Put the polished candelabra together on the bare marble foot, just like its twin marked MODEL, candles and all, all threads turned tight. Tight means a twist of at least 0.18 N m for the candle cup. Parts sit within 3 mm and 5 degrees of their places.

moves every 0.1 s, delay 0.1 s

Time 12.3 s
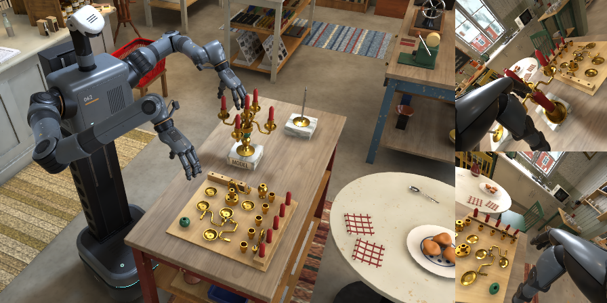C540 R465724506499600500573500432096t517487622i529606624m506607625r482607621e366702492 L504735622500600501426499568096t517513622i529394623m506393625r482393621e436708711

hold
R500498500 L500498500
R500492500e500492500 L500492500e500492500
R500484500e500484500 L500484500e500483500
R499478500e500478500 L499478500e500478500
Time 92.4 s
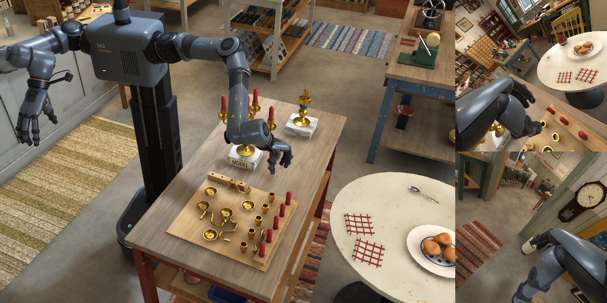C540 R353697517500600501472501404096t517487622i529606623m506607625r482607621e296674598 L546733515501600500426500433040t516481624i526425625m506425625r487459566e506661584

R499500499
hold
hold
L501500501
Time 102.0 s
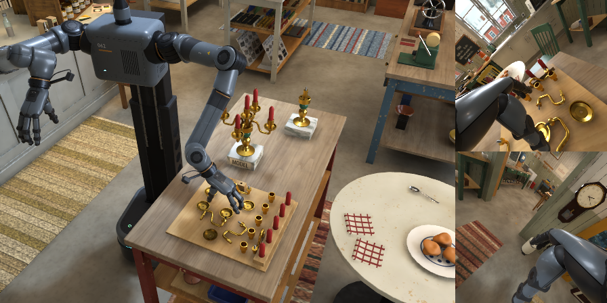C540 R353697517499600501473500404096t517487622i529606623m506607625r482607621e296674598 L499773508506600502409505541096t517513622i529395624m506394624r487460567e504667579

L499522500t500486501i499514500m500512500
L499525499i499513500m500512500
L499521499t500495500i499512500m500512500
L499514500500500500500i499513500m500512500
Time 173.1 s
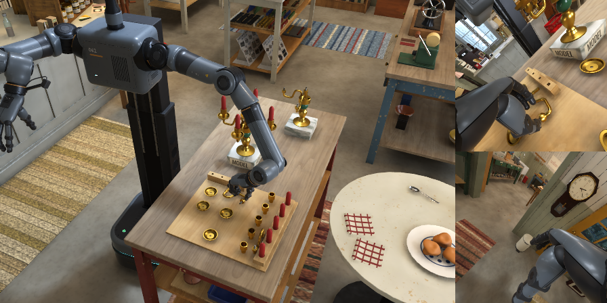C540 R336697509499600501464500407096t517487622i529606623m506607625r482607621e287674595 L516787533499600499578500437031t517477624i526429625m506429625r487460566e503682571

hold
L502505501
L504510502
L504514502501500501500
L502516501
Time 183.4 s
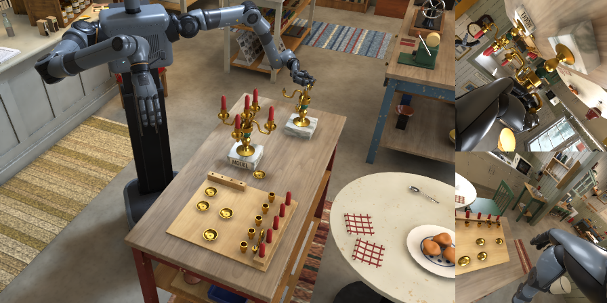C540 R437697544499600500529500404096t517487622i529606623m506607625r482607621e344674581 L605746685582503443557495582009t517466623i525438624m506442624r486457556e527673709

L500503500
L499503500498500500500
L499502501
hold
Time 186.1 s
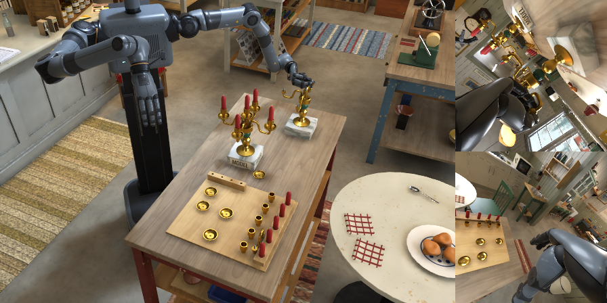C540 R437697543499600500529500404096t517487622i529606623m506607625r482607621e345674581 L604749685585501447553497585009t517466623i525439624m506442624r486457556e527675709

L498503500500498500500
L498504500500498500500
L498503500500498500500
L498503501
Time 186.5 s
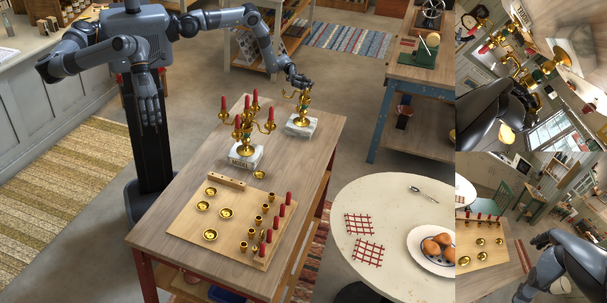C540 R437697544499600500529500404096t517487622i529606623m506607625r482607621e345674581 L604751686586501449551498586009t517466623i525439624m506442624r486457556e527676709

L498502500500499500500
L499502500500499500500
hold
hold
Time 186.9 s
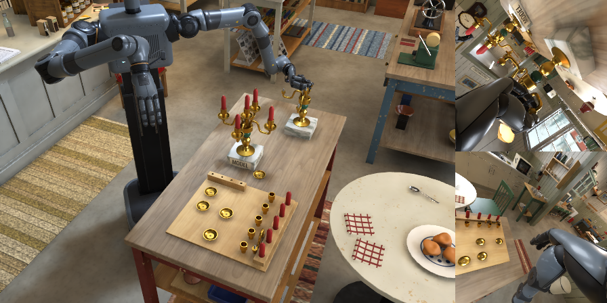C540 R437697544499600500529500404096t517487622i529606623m506607625r482607621e345674581 L603752686587501451549498587009t517466623i525439624m506442624r486457556e527676709

hold
Lt502490497i499508498m500503499
Lt500499500i500501500m500501500
Lt500501500i500499500m500499500
L499500500t500501500i500499500m500498500
L496500502t500502500i500498500m500497500
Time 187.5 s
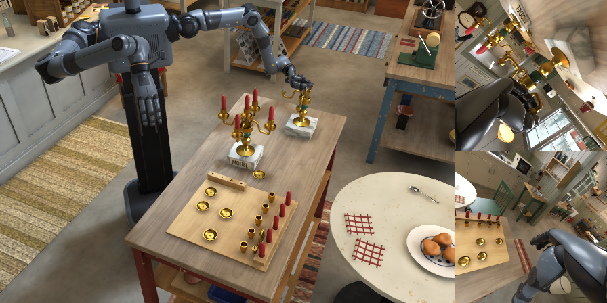C540 R437697544499600500529500404096t517487622i529606623m506607625r482607621e344674581 L603752686587501451549498587012t517468623i525437625m506442624r486457556e527676709

L492499504t500502500i500497500m500496500
L487499507t500506500i501494500m500491500r500501504
L484499509r500501505
L484499509t500504500i500498500r500501505
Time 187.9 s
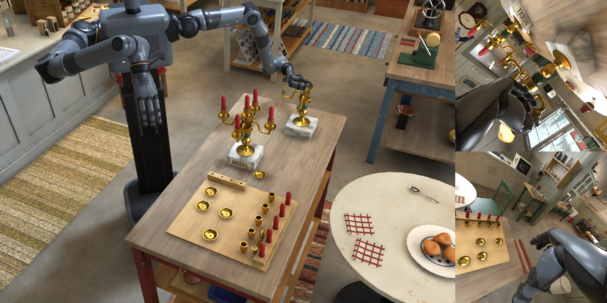C540 R437697543499600500529500404096t517487622i529606623m506607625r482607621e344674581 L600752688587501451549498587019t517471623i525434625m506437624r486457557e527674709

L487500507m500499501r500501505
L492500504r500501505
Lr500501504
Lr500501503
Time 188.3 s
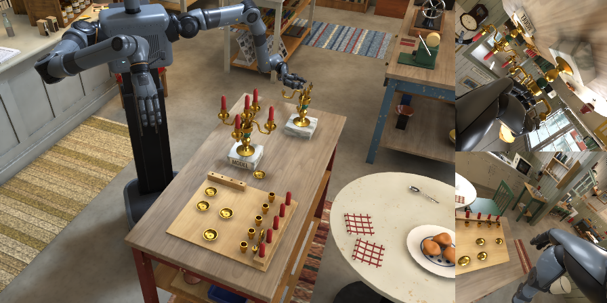C540 R437697544499600500529500404096t517487622i529606623m506607625r482607621e344674581 L594752691587501451549498587026t517475623i525432625m506432625r487459564e526672710

hold
L500499501500500501500t500503500i500497500m500497500
L499493502502500505500t500508500i501492500m500491500
L498487503505501510500t500514500i501487500m500486500
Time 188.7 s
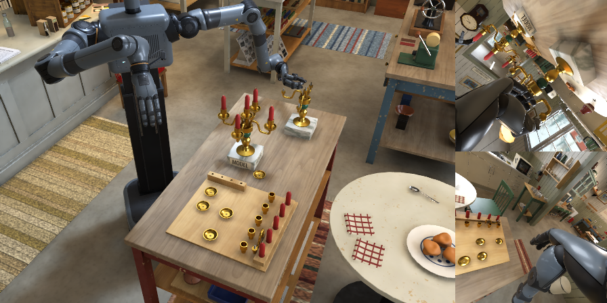C540 R437697543499600500529500404096t517487622i529606623m506607625r482607621e344674581 L594752691587502451549498587027t517475623i525431625m506432625r487460567e526672710

L498482503509502517500t500517500i502484500m500483500
L499480503513502523500t500515500i501486500m500486499
L499479502514502525500i501491500
L499480502515502526500m500496500
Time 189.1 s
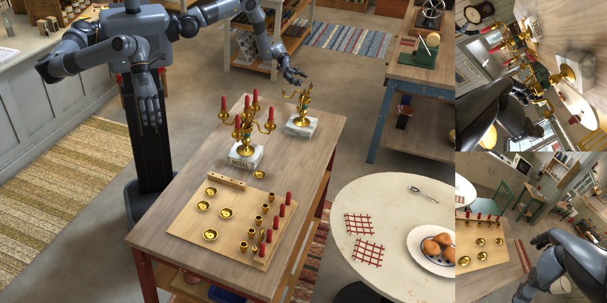C540 R437697544499600500529500404096t517487622i529606623m506607625r482607621e345674581 L594746692583529452551498586061t517492624i527414625m506414625r487460567e523657712

L501481502515502526500
L502481503515502526500
L501482503515502526500
L501482502515502526500
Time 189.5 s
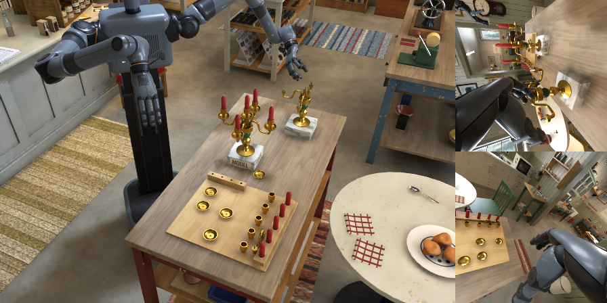C540 R437697543499600500529500404096t517487622i529606623m506607625r482607621e345674581 L593739694564567462553497585070t517496623i527411625m506410625r487460567e517644712

L502482501515502526500
L502484500515502526500
L502485501515501525500
L502485501515501524500
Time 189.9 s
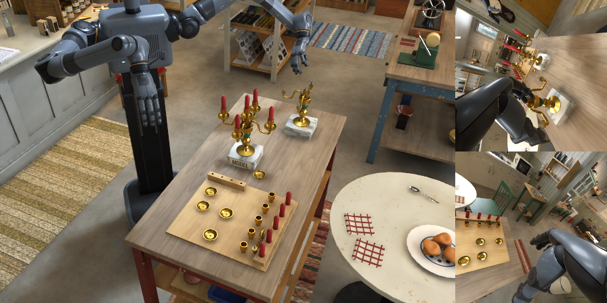C540 R437697543499600500529500404096t517487622i529606623m506607625r482607621e344674581 L593732695533592480556498583070t517497623i527411625m506410625r487460567e518645710

L501484502513501520500
L500486503509500514500
L499491502505500507500
hold
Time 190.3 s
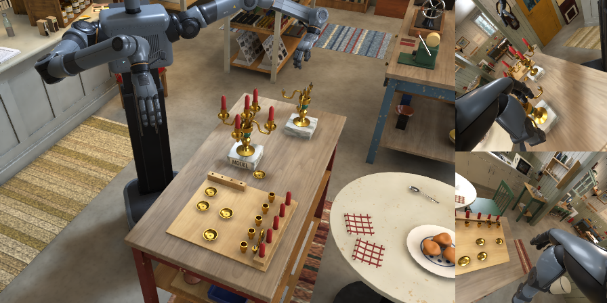C540 R437697543499600500529500404096t517487622i529606623m506607625r482607621e344674581 L593726696505600499557498582070t517497623i527411625m506410625r487460567e523657710

hold
hold
hold
B503500493
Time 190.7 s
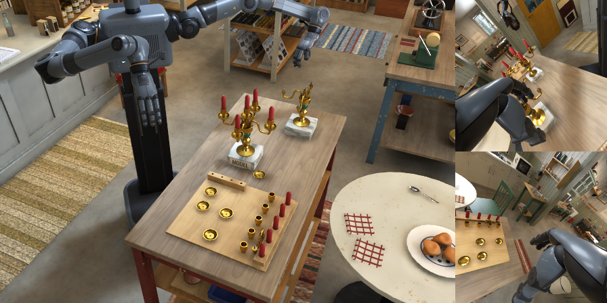C540 R437697543499600500529500404096t517487622i529606623m506607625r482607621e344674581 L592725696503600500558498582070t517497623i527411625m506410625r487460567e524659710

B507500480
R499501498 L500499497 B512500465
B517499452
R497502495 B521499441
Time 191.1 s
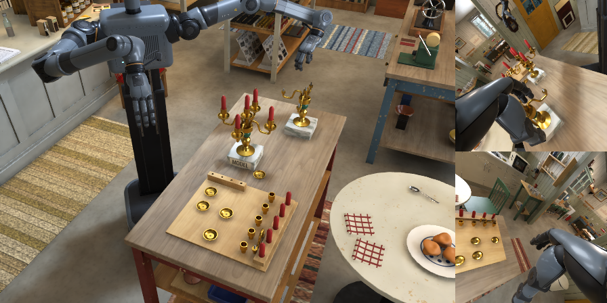C540 R430697540499600500524500403096t517487622i529606623m506607625r482607621e340674581 L593725684503600500562499579070t517497623i527411625m506410625r487460567e525659701

L498499495 B524498434
B526498430
B527498427
B527498428
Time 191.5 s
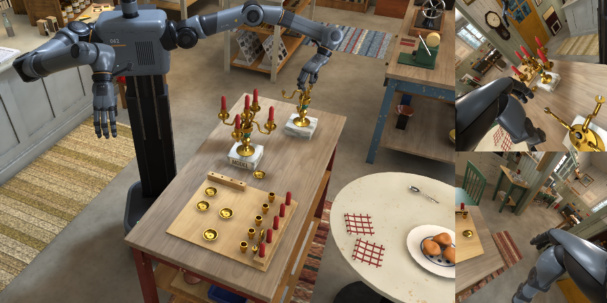C540 R401697526499600500505500400096t517487622i529606623m506607625r482607621e321674584 L590725635503600500576498565070t517497623i527411625m506410625r487460567e527658666

B526498429
R498500500 B524498435
B521499443
R500499502 L500500502 B518499454
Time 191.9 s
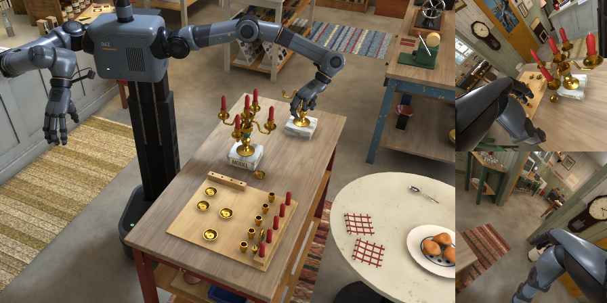C540 R368697517499600501483501401096t517487622i529606623m506607625r482607621e302674593 L575725583503600499588498547070t517497623i527411625m506410625r487460567e521658627

L502500503 B513499465
R503498503 B508499478
L502500504500500501500 B504500491
R503498502 L502500504
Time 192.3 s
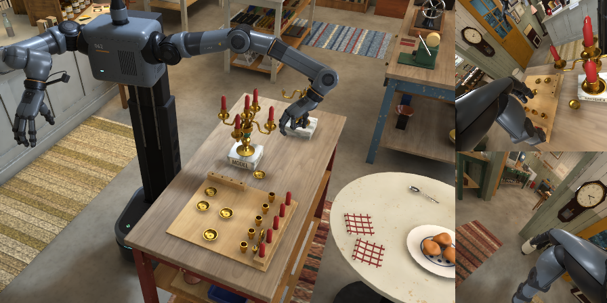C540 R349697516500600501472501404096t517487622i529606623m506607625r482607621e293674598 L563725558503600499593498537070t517497623i527411625m506410625r487460567e514659608

hold
hold
hold
hold
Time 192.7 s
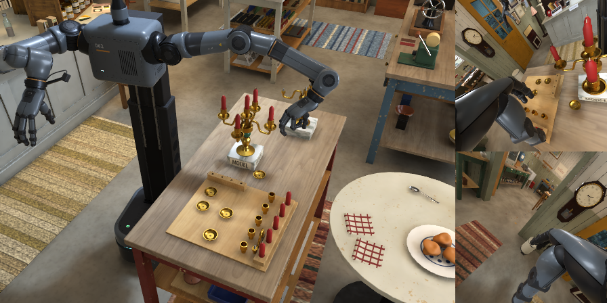C540 R350697516499600501472500404096t517487622i529606623m506607625r482607621e293674598 L564725559502600499593499537070t517497623i527411625m506410625r487460567e515659607

hold
hold
hold
L497507501500502500500t500499500i500501500m500501500
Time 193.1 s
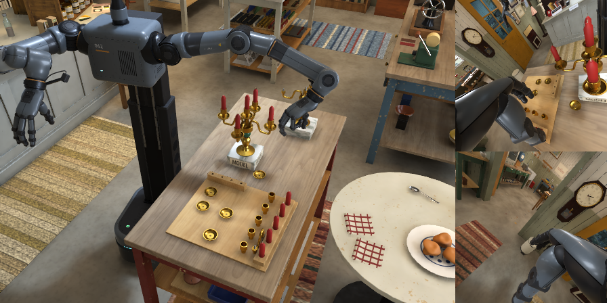C540 R350697516499600501472500404096t517487622i529606623m506607625r482607621e293674598 L564725558502600499593498537070t517497623i527411625m506410625r487460567e515659607

L494515501500506500500
L491522501500514500500
L489526501500521500500
L489527501500525501500
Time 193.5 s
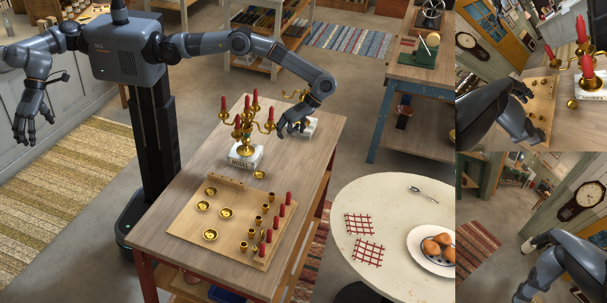C540 R350697516499600501472500404096t517487622i529606623m506607625r482607621e293674598 L562731559502600499596498526068t517496623i527411625m506411625r487460567e515662607

L490526501500527501500
L490526502500528500500
L489525502500528500500
L489524502500528501500
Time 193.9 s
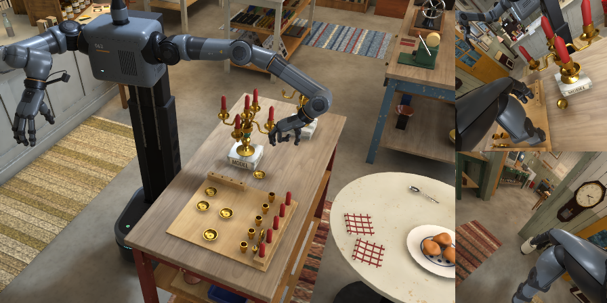C540 R350697516499600501472500404096t517487622i529606623m506607625r482607621e293674598 L557743559502600498599498486068t517496623i527411625m506411625r487460567e516671604

L489525501501528501500
L490525501501528500500
L490526501500528500500
L490526502500528500500
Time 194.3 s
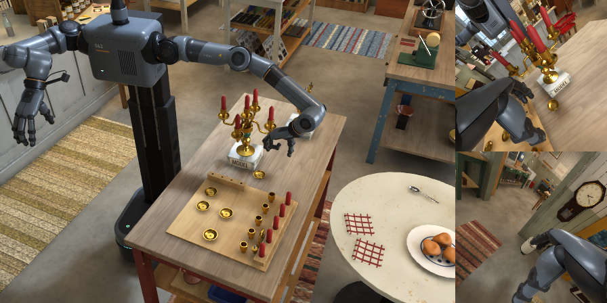C540 R350697516499600501472500404096t517487622i529606623m506607625r482607621e293674598 L552754560501600499584499446068t517496623i527411625m506411625r487460567e515676600

L489525502501528500500
L489524501501528500500
L490525501500528500500
L490525501500528500500
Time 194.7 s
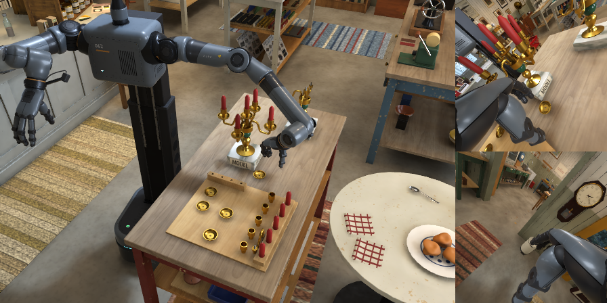C540 R350697516499600501472500404096t517487622i529606623m506607625r482607621e293674598 L548766561501600500553500415068t517496623i527411625m506411625r487460567e514677598

L490525502501528500500
L490526502501528500500
L491527501500526500500
L492526501500521500500
